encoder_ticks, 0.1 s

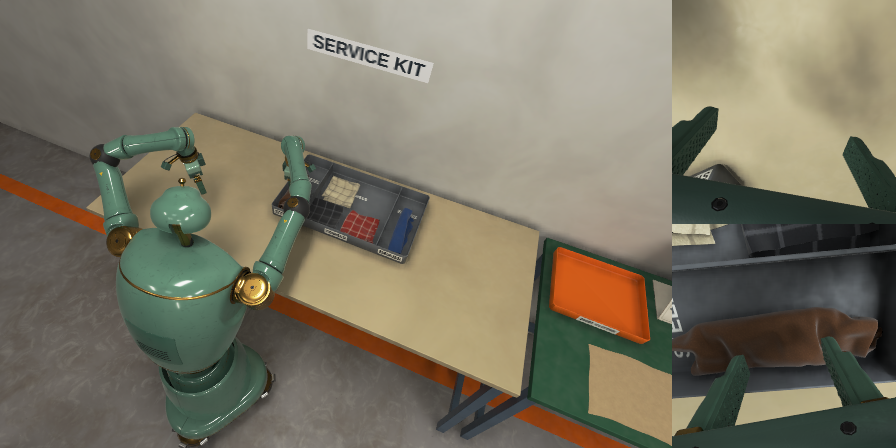R joints 125 6 -102 39 148 -119 -22, 692 -118 94, -1 -2 -100, -99 -10 1, 64. L joints 144 44 -89 110 164 -124 69, 464 176 203, 7 -5 -100, 69 72 1, 110. Torso joints 149. Base. Camera -350 -621 1287, 60 17 -78, 36 -93 7
3465,2114,890,2495,3726,689,1793,64,3688,2551,1030,3303,3910,637,2837,110,149,0,0,2048

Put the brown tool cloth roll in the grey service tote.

3415,2035,950,2348,3663,674,1813,64,3689,2552,1030,3304,3911,637,2837,110,149,0,0,2048
